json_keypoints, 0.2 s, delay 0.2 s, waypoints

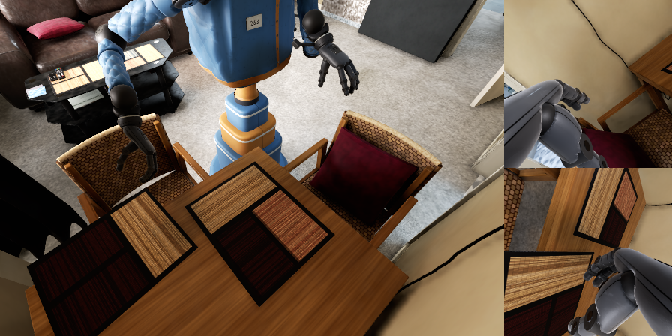R 257 -640 166, 26 -78 -57, 75 54 -39, 62, tips 17 7 124, 27 86 125, 6 86 125, -16 86 121. L 438 51 256, 26 0 -97, -97 0 -26, 96, tips 17 13 122, 29 -106 123, 6 -107 125, -18 -107 121. Camera 842 -641 757, -49 38 -79, 63 77 -1
{"right": {"points": [225.5, -547.0, 234.7, 226.1, -662.4, 181.9, 287.9, -618.1, 150.1], "thumb": [17.2, 7.3, 123.9], "index": [27.2, 86.3, 124.9], "middle": [5.6, 86.1, 124.8], "ring": [-16.1, 86.4, 120.7]}, "left": {"points": [406.8, 50.5, 371.5, 382.2, 50.6, 240.6, 494.1, 50.4, 270.9], "thumb": [16.9, 12.7, 121.9], "index": [29.1, -106.0, 123.5], "middle": [5.6, -106.9, 124.6], "ring": [-18.0, -107.0, 121.0]}}

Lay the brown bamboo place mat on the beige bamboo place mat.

{"right": {"points": [177.8, -522.3, 191.5, 193.8, -645.3, 164.6, 243.5, -600.6, 116.3], "thumb": [17.3, 7.0, 123.9], "index": [27.1, 86.3, 124.9], "middle": [5.6, 86.5, 124.8], "ring": [-16.5, 86.1, 120.7]}, "left": {"points": [408.5, 50.8, 372.4, 381.9, 50.4, 241.8, 494.3, 50.2, 270.5]}}
